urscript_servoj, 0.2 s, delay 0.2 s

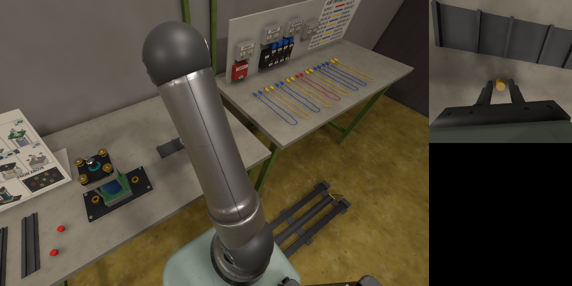R joints -7 30 -20 124 21 29 -45, 448 -76 17, 0 0 -100, 27 -96 0, 35. Torso joints 533. Base. Camera -3 110 678, 53 -33 -78, -53 -85 0
servoj([-0.1172, 0.5176, -0.3544, 2.1627, 0.3681, 0.5146, -0.7905])
rq_move(175)
set_torso([0.533])
set_base([0.000, 0.000, 0.0000])

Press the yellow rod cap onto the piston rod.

rq_move(255)
